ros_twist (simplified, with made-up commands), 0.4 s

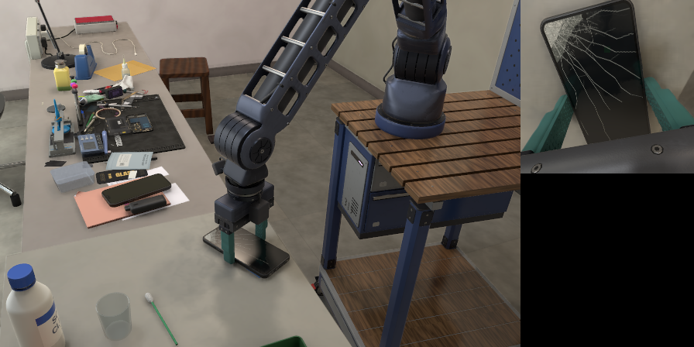R 745 385 864, 0 0 -100, -82 -57 0, 78. Camera 899 1084 1459, -21 -83 -52, -97 24 2

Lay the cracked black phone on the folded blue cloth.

twist: {linear: {x: 0.000, y: 0.000, z: 0.008}, angular: {x: 0.00, y: 0.00, z: 0.00}}
gripper: {position: 0.101}
